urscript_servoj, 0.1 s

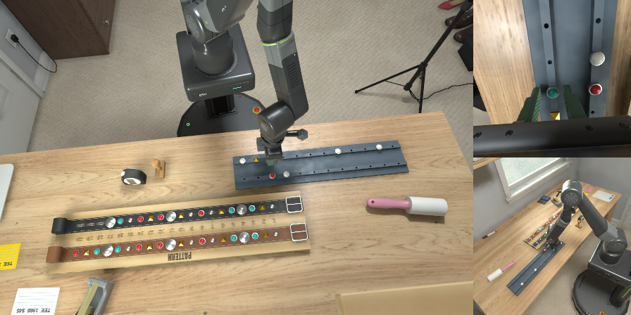R joints -24 49 104 0 27 -59, 464 107 34, 0 0 -100, 99 -12 0, 33. Torso joints 450. Base. Camera 870 -47 928, -43 5 -90, 21 98 -5
servoj([-0.4146, 0.8526, 1.8117, 0.0018, 0.4790, -1.0369])
rq_move(178)
set_torso([0.450])
set_base([0.000, 0.000, 0.0000])

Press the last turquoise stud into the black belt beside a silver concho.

servoj([-0.4140, 0.8529, 1.8109, 0.0016, 0.4801, -1.0375])
rq_move(254)
set_base([0.000, 0.000, 0.0001])
